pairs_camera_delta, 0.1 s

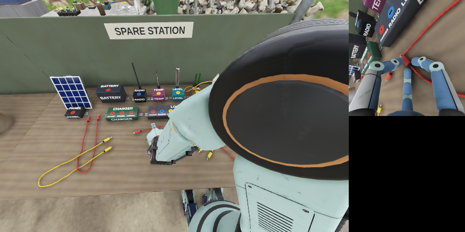R -104 86 628, -25 -16 95, 24 95 22, 22, tips 0 -18 147, 16 11 147, -16 11 147. Base. Head -3 54. Camera 581, 0 -58 -81

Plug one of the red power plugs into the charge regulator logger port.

position x=-1 y=+2 z=+7 grip=-1 thumb thumb_x=+0 thumb_y=+0 thumb_z=+0 index index_x=+0 index_y=-2 index_z=+0 middle middle_x=+0 middle_y=-2 middle_z=+0 | base forward=+0 left=+0 turn_left=+0.0 | head pan=-0.1 tilt=-0.1
